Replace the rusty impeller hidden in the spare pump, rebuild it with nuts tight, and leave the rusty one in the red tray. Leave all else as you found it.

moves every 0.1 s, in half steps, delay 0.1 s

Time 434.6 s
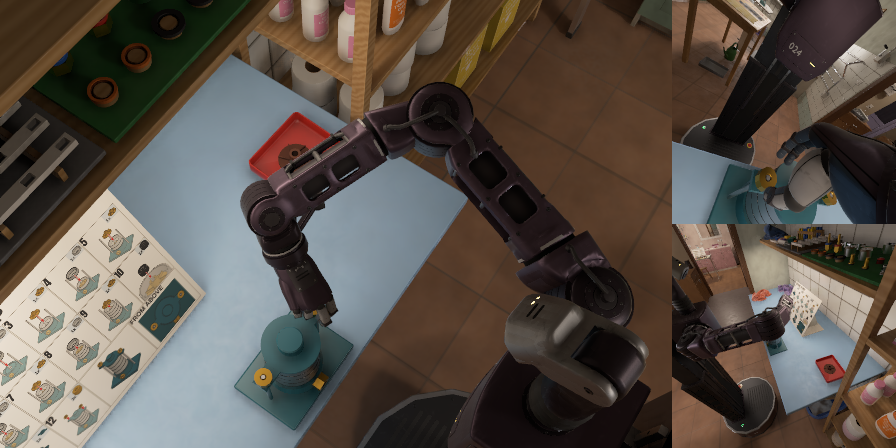C566 R492778338500600500554500416036t513515604i520564606m505563605r492534555l482533550e535721382

R500520497e497498497
R500524497e497498497
R500522497e493500495
R500520497
R500518497
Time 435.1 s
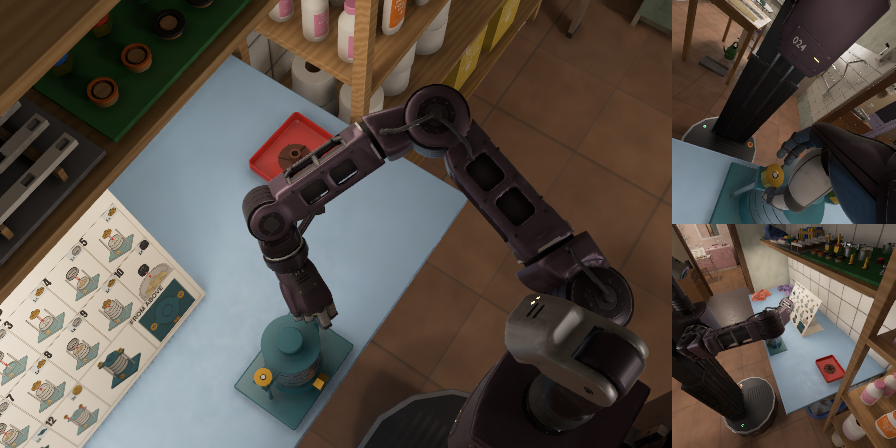C566 R492783338500600500554500416036t513515604i520564606m505563605r492534555l482533550e534720381

R500512497
hold
hold
hold
Rt500505500i500494500m500495500
hold
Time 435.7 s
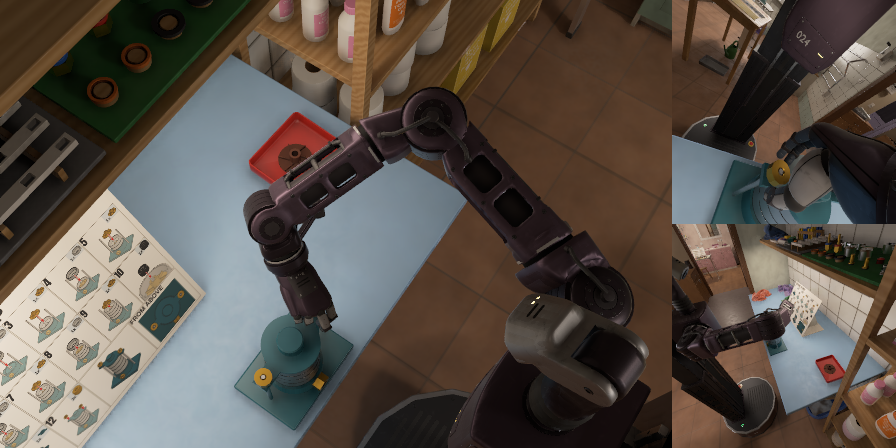C566 R492785338500600500554500416036t513515604i520563606m505563605r492534555l482533550e533722381

Rt500505500i500494500m500495500
Rt500504500i500494500m500495500
Rt500504500i500494500m500495500
Rt500499500i500499500m500495500
Rt500505499i500497499m500498499
Rt501513497i499493498m500495498r500500498l501501498
